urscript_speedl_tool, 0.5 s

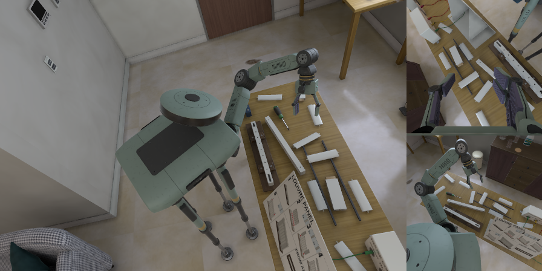R 220 1007 778, -8 86 -50, -87 18 45, 79. Base. Camera 2170, -21 79 58, 97 26 0

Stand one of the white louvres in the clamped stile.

speedl(in_tool([-0.099, -0.036, 0.211, -0.27, -0.53, 0.67]), a=5)
rq_move(115)
set_base([0.000, 0.000, 0.000])
